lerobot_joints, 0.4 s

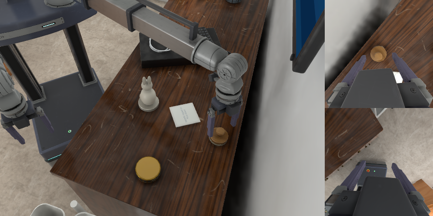R joints -9 46 110 0 -90 9, 600 -80 70, 0 0 -100, 0 -100 0, 80. L joints 21 199 220 3 -82 -21, 849 465 72, 15 -1 -99, 0 -100 0, 80. Torso joints 579. Camera 1147 99 747, -54 27 -80, 45 89 0
{"right_j1.pos": -9.3, "right_j2.pos": 46.2, "right_j3.pos": 110.4, "right_j4.pos": 0.0, "right_j5.pos": -90.0, "right_j6.pos": 9.3, "right_grip.pos": 100, "left_j1.pos": 21.2, "left_j2.pos": 199.4, "left_j3.pos": 219.8, "left_j4.pos": 3.3, "left_j5.pos": -82.3, "left_j6.pos": -21.5, "left_grip.pos": 100, "t1.pos": 579.2}

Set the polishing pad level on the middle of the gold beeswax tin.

{"right_j1.pos": -9.3, "right_j2.pos": 46.0, "right_j3.pos": 110.2, "right_j4.pos": 0.0, "right_j5.pos": -90.0, "right_j6.pos": 9.3, "right_grip.pos": 100, "left_j1.pos": 21.2, "left_j2.pos": 199.6, "left_j3.pos": 220.0, "left_j4.pos": 3.2, "left_j5.pos": -82.4, "left_j6.pos": -21.5, "left_grip.pos": 100, "t1.pos": 578.2}
